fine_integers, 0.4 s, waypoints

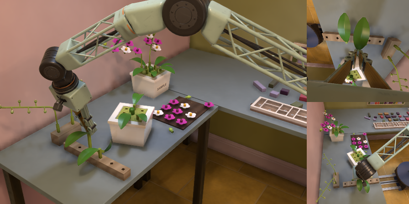R 965 257 139, -1 -37 -93, 100 -6 1, 9. Camera 65 1077 921, 51 -71 -49, -81 -59 1
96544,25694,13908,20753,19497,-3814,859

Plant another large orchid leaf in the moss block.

96322,14273,23159,25634,14141,-4675,0
